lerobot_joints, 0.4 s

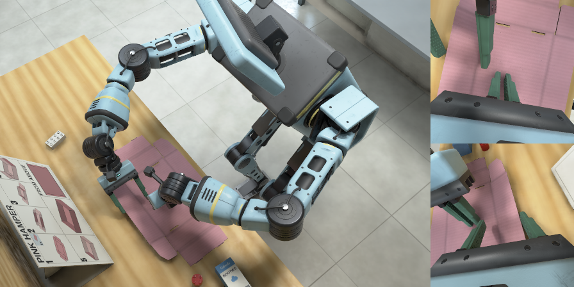R joints 122 21 -97 61 -49 59 -60, 648 -22 837, -2 69 -72, 100 -3 -6, 74. L joints 125 23 -98 88 -79 58 -31, 571 8 818, 6 -43 -90, -100 1 -7, 10. Torso joints 305. Base. Camera 828 610 2146, -33 -41 -85, -78 62 0
{"right_j1.pos": 122.0, "right_j2.pos": 20.5, "right_j3.pos": -96.9, "right_j4.pos": 61.1, "right_j5.pos": -48.7, "right_j6.pos": 58.7, "right_j7.pos": -59.7, "right_grip.pos": 67, "left_j1.pos": 125.4, "left_j2.pos": 23.5, "left_j3.pos": -98.4, "left_j4.pos": 87.5, "left_j5.pos": -78.8, "left_j6.pos": 58.1, "left_j7.pos": -30.7, "left_grip.pos": 9, "t1.pos": 304.6, "forward.pos": 0.0, "left.pos": 0.0, "turn_left.pos": 0.0}

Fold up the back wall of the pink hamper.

{"right_j1.pos": 122.1, "right_j2.pos": 20.4, "right_j3.pos": -96.7, "right_j4.pos": 61.1, "right_j5.pos": -48.2, "right_j6.pos": 59.8, "right_j7.pos": -59.7, "right_grip.pos": 65, "left_j1.pos": 124.3, "left_j2.pos": 22.9, "left_j3.pos": -99.3, "left_j4.pos": 86.8, "left_j5.pos": -80.0, "left_j6.pos": 56.9, "left_j7.pos": -30.7, "left_grip.pos": 8, "t1.pos": 304.1, "forward.pos": 0.0, "left.pos": 0.0, "turn_left.pos": 0.0}
